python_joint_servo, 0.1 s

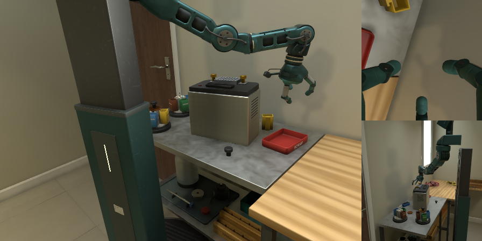R joints 61 50 45 3 -107 -41, 422 -466 174, 56 -6 -83, 76 -38 53, 68, tips 0 -42 152, 37 21 152, -36 21 152. Torso joints 771. Base. Camera -628 -611 470, 77 52 -36, 53 -84 -9
arm.servo_j([1.062, 0.877, 0.786, 0.045, -1.866, -0.710])
arm.gripper.move(0.068)
arm.move_thumb(0.000, -0.042, 0.152)
arm.move_index(0.037, 0.021, 0.152)
arm.move_middle(-0.036, 0.021, 0.152)
torso.move(0.771)
base.move(0.000, 0.000, 0.000)

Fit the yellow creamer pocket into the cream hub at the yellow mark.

arm.servo_j([1.019, 0.869, 0.799, -0.126, -1.815, -0.921])
arm.move_thumb(0.000, -0.043, 0.152)
